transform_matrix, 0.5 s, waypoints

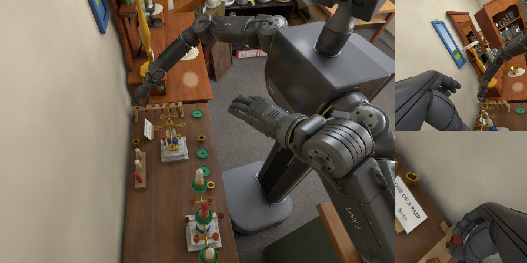R 567 -446 104, 0 0 -100, 100 9 0, 15, tips 12 24 105, 20 50 106, 5 53 105, -8 34 52, -17 33 46. L 317 122 562, -2 -48 -88, -45 79 -42, 81, tips 13 10 103, 18 -89 104, 3 -90 105, -11 -90 102, -24 -88 86. Base. Camera 534 386 951, -17 -55 -81, -95 30 0
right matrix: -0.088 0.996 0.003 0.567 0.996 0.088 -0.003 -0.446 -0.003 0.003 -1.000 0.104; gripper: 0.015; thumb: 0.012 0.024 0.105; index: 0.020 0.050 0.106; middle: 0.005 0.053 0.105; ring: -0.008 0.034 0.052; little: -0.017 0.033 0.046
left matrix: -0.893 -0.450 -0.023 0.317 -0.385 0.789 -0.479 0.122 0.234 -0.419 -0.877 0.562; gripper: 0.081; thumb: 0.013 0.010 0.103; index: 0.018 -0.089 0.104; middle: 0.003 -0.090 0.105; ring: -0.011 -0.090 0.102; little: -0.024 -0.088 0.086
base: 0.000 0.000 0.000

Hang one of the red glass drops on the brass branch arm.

right matrix: -0.127 0.992 -0.004 0.567 0.992 0.127 0.001 -0.440 0.002 -0.004 -1.000 0.172; gripper: 0.000; thumb: 0.014 0.035 0.102; index: 0.019 0.045 0.104; middle: 0.005 0.048 0.103; ring: -0.008 0.035 0.048; little: -0.018 0.034 0.043
left matrix: -0.893 -0.450 -0.022 0.317 -0.385 0.788 -0.479 0.122 0.233 -0.419 -0.877 0.562
